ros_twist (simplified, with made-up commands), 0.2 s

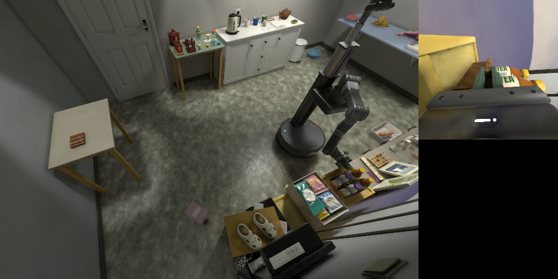R 702 -213 718, 97 22 -5, 5 1 100, 15. Base. Camera 958 -1419 1949, -55 12 -83, 23 97 -1

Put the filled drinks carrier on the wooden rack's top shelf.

twist: {linear: {x: -0.008, y: -0.001, z: -0.024}, angular: {x: 0.04, y: -0.08, z: 0.00}}
gripper: {position: 0.000}
cmd_vel: {linear: {x: 0.000, y: 0.000}, angular: {z: 0.00}}
